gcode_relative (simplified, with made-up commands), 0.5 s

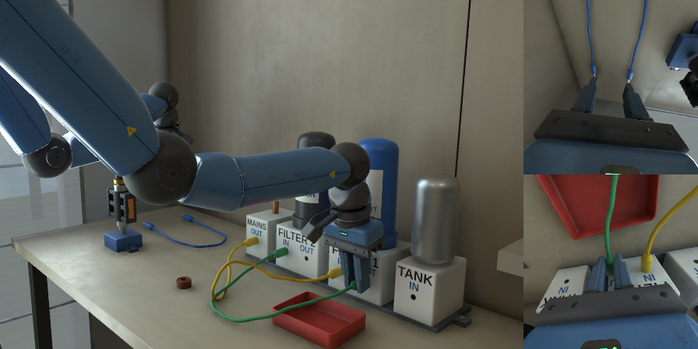R 669 -222 58, 20 4 -98, -18 98 1, 16. L 564 395 159, 16 26 -95, -99 0 -17, 47. Base. Camera 84 -827 410, 52 83 -19, 85 -53 1

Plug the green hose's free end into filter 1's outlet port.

T1 G91 G1 X18.8 Y3.4 Z-0.5 A-0.1 B-0.5 C-0.1 S0.0
T2 G91 G1 X-0.4 Y0.0 Z0.2
M100 (base) -0.9 -0.1 0.0
